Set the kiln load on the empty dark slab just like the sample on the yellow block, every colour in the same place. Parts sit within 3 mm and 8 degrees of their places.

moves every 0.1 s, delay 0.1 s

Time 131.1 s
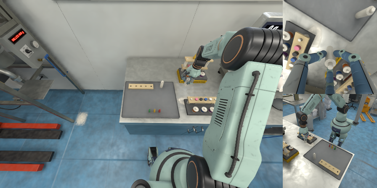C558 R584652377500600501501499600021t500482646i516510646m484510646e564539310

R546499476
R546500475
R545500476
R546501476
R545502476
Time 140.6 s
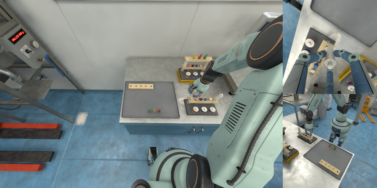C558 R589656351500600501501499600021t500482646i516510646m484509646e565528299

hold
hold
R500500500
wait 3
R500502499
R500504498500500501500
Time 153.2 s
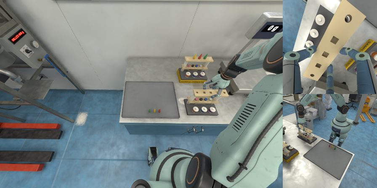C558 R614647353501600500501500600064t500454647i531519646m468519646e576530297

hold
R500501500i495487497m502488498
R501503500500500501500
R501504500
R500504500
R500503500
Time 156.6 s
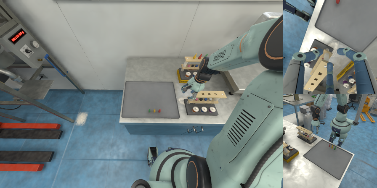C558 R569644344501600501501499600041t500473647i525515647m475514646e554517288

R447500490t500504500i496498500m504498500
R447501490t500504500m503498500
R446503489t500502501i498499501m502499501
R446505489t500502499i496497499m504498499
R448510490t500508497i489494495m510494496
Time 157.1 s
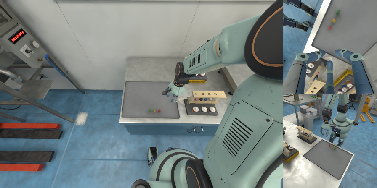C558 R540644338501600501501499600030t500478646i520512646m480512646e543514284

R450516491t500502499i497498499m502499499
R454525491t500504499i495497498m505497498
R460533492t500496502i506503503m495503503
R470540494t500496502
R481541497
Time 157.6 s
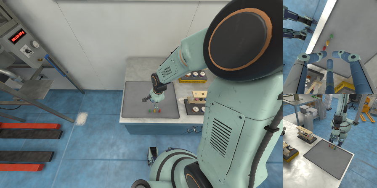C558 R513655332501600500501500600018t500482645i514508644m485508644e530519290

R490534498
R497523499500500500500
R500511499
hold
hold
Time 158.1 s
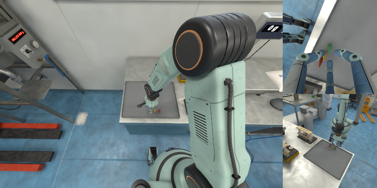C558 R508670331500600500501500600028t500478647i519511647m481511647e524529300

R500500500
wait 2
R500510500
R500520500
R500525500
R500525500
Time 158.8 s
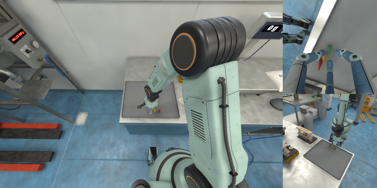C558 R508675331500600500501500600028t500478647i519511647m481511647e523532303

R500522500
R500518500t500505500i496498500m505497500
R501511499
R500505500t500505500i495498500
R500501500t500505500i495498500m505497500
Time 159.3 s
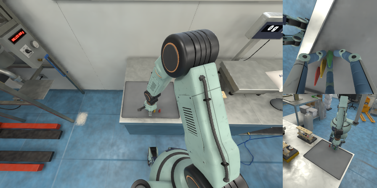C558 R508685331500600500501500600021t500482647i517509647m484509647e520540310

Rt500505500i495497500m505497500
Rt500505500i495497500m505497500
Rt500502499i497498498m503498498
R500499500t500505497i493496495m507496495
R500490500t500508496i489494493m512494493
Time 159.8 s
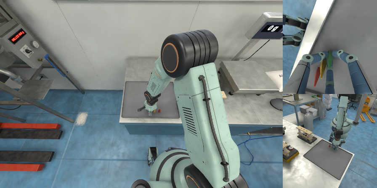C558 R508686331500600500501500600014t500486647i513508648m487507648e520541310

R501479500t500509495i488494493m512494493
R502466500t500508496
R505455501
R510450502
R515450503
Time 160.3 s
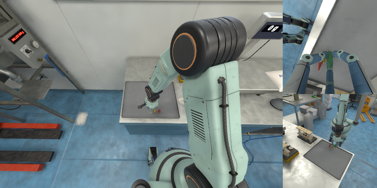C558 R509671331500600501501499600012t500487646i513507646m488507646e524529301

R522453505
R530458505
R538464506
R544471507
R548480509
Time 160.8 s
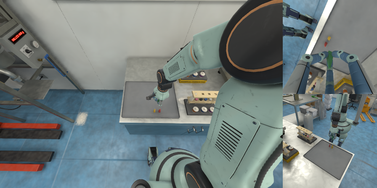C558 R523647333500600501501499600012t500487646i513507646m488507646e537515284

R552487509
R553494509
R553498509
R553500509
R554500509
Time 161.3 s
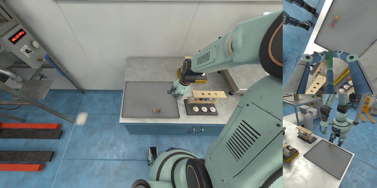C558 R551640338499600500501500600012t500487646i513507646m488507646e547513281

R554501508
R554502508
R554502509
R554501509
R553501508
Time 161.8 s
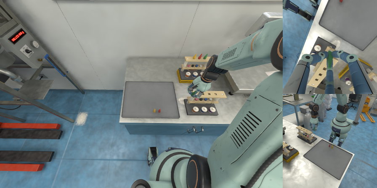C558 R581640342500600500501500600012t500487646i513507646m488507646e558516286

R554502508
R554503509
R553504509
R550506508
R545507507
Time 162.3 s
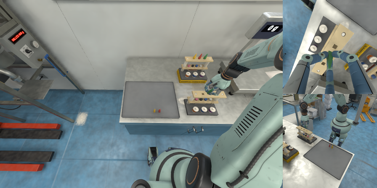C558 R607640347500600500501500600012t500487646i513507646m488507646e572524292

R532509505
R518509503i488495494m512495494
R507506501
hold
R500500500500501499500
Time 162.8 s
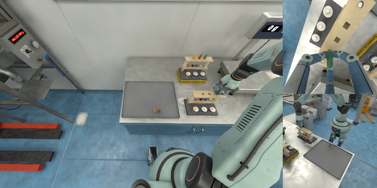C558 R625644349500600500501500600012t500487646i513507646m488507646e581531296

hold
hold
hold
R500501500501501499500
R499503499501503499500
R499504499501503499500
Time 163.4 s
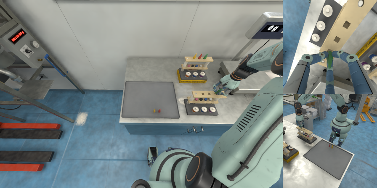C558 R625645349502600500503499600012t500487646i513507646m488507646e581531295

R500504500
R500504499
R500505499
R500505500
R500505500
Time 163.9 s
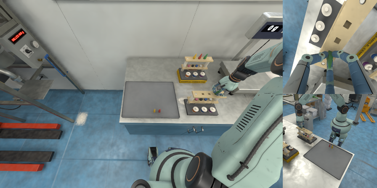C558 R625647349503600501505499600012t500487646i513507646m488507646e581532296

R500504500
hold
hold
R500499500t500505498i491497496m509496496
Rt500502499i497499499m503499499
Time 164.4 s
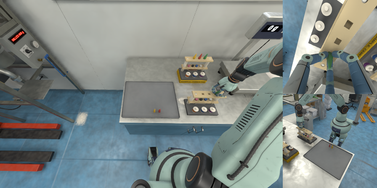C558 R625649349503600501505499600012t500487646i513507646m488507646e581532296

Rt500499500i501500500m499500500
R500498500t500497500i503501500m497501500
R500490500t500495500i504502500m496502500
R499480500
R494469499t500497500m497502500
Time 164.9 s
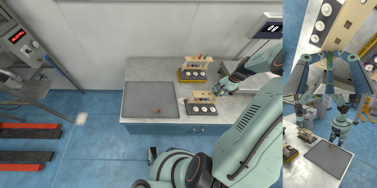C558 R625647349503600501505499600018t500484646i516509647m485508647e581531296

R487464498t500498500
R471473495
R456485492499500501500t500497501i501501500m498501500
R449492491
R447495491t500498500
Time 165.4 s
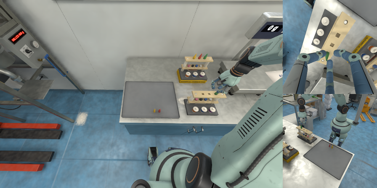C558 R613632347503600501505499600025t500480646i518510647m482510647e571521288

R447498490500499501500
R448499490
R448499490
R447500491499499501500
R447500491
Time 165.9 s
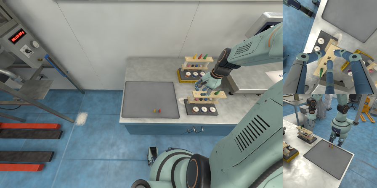C558 R587631342502600501505498600028t500478647i519511647m481511647e557513280

R448500491
R448503490
R448507490
R450513491500499502500
R452520492
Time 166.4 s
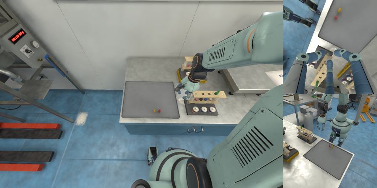C558 R555633336502600501504499600028t500478647i519511647m481511647e547510274

R457528492
R462535493
R469543495500499501500
R478548496
R486548497
